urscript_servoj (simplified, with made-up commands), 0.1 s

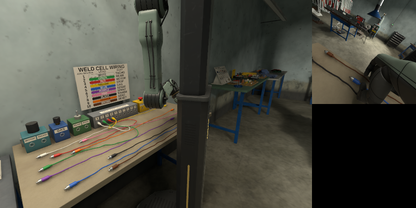R joints 86 -5 102 -38 -104 109, -26 -349 39, -4 -13 -99, -94 33 0, 12, tips 22 35 129, 23 79 131, 8 52 89, -13 48 80. Torso joints 774. Base. Camera -198 664 458, 36 -88 -30, -93 -37 -3
servoj([1.4938, -0.0941, 1.7889, -0.6571, -1.8093, 1.9085])
rq_move(229)
set_thumb([0.022, 0.035, 0.129])
set_index([0.023, 0.079, 0.131])
set_middle([0.008, 0.052, 0.089])
set_ring([-0.013, 0.048, 0.080])
set_torso([0.774])
set_base([0.000, 0.000, 0.0000])

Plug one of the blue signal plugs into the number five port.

servoj([1.5073, -0.0833, 1.7329, -0.6613, -1.7369, 1.8893])
set_thumb([0.022, 0.034, 0.129])
set_index([0.023, 0.078, 0.131])
set_middle([0.007, 0.053, 0.089])
